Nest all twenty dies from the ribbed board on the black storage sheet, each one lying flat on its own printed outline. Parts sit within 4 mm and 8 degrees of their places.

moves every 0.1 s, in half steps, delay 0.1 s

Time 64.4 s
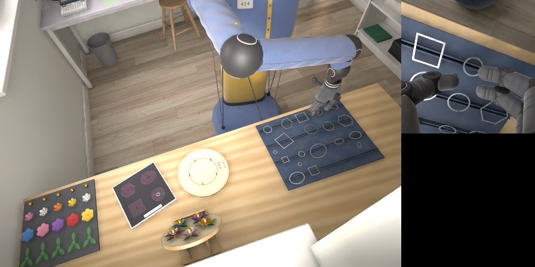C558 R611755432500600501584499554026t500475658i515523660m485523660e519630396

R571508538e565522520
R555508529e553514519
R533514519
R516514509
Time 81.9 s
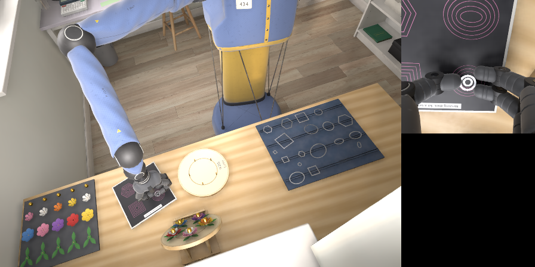C558 R417763343502600501585498552017t500479658i515517659m485520660e377631434

hold
R504494502
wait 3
R502502501
R502508501
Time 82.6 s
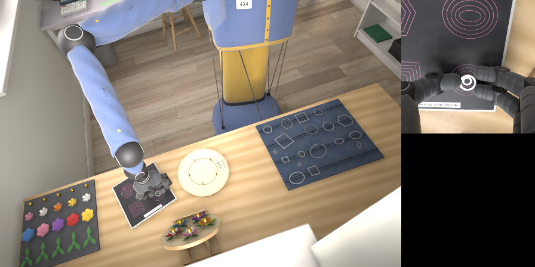C558 R417762343502600501585498552017t500479658i515517659m485520660e378631434

hold
hold
hold
Rt500501500m500498499
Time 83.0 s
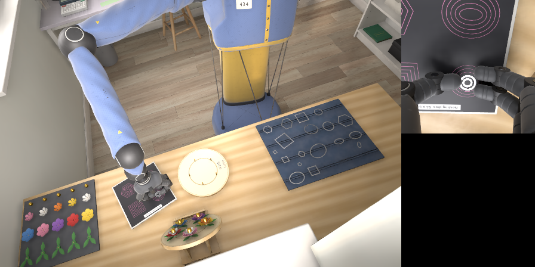C558 R417764343502600501585498552017t500479658i515517659m485520660e378632434

R501498503t500500499m500499500
Rt500498500i500502500m500502500
Rt500497500i500503500m500503500
Rt500496500i500504500m500504500
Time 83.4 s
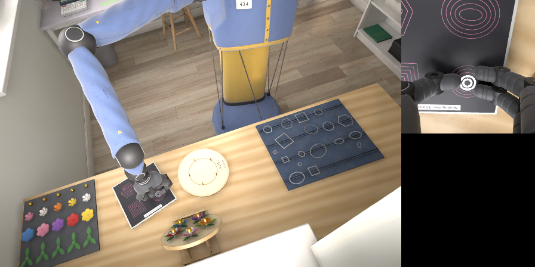C558 R417764343502600501585498552018t500478658i515518659m485520660e378632434

hold
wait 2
Rm500501500
R502494501m500502500
R502490501
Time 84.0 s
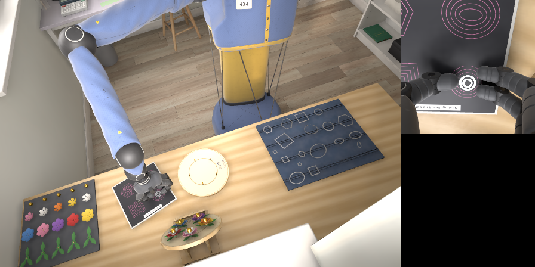C558 R417764343502600501585498552025t500474658i515521660m485523660e378632434

R501484503t500501500i500502500m500501500
R503486503m500499500
Rt500501501m500499500
R502496501
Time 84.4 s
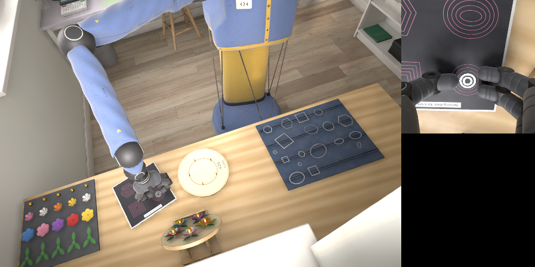C558 R417762343502600501585498552026t500475658i515523660m485524660e377631434

hold
R501496503
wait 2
R501496503
hold
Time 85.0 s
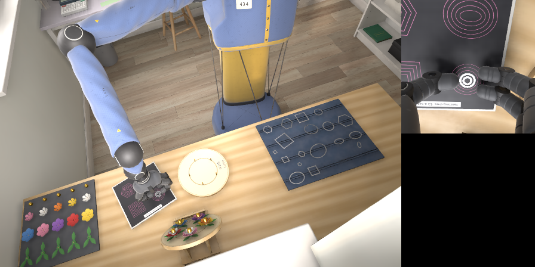C558 R417762343502600501585498552026t500475659i515523660m485524660e377631434

hold
R509486504t500505500i500496501m500495500
R523474508
R549466513500502500500i500495500m500495500
R573466517500504500500t500501499i500499499m500499499
